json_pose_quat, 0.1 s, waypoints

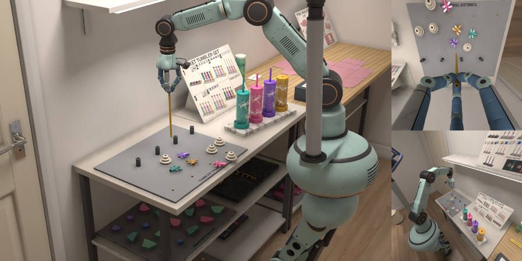R 539 224 305, -1 0 -100, 52 85 -1, 2, tips 0 -9 145, 8 4 146, -8 5 146. Base. Camera -672 1695 1057, 53 -72 -44, -81 -59 0
{"arm": {"position": [0.539, 0.224, 0.305], "rotation": [0.003, -0.270, -0.963, 0.002], "gripper": 0.002, "thumb": [0.000, -0.009, 0.145], "index": [0.008, 0.004, 0.146], "middle": [-0.008, 0.005, 0.146]}, "base": [0.000, 0.000, 0.000]}

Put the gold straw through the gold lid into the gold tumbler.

{"arm": {"position": [0.532, 0.138, 0.327], "rotation": [0.006, -0.343, -0.939, 0.006], "gripper": 0.000, "thumb": [0.000, 0.001, 0.141], "index": [-0.004, -0.005, 0.138], "middle": [0.005, -0.001, 0.138]}}
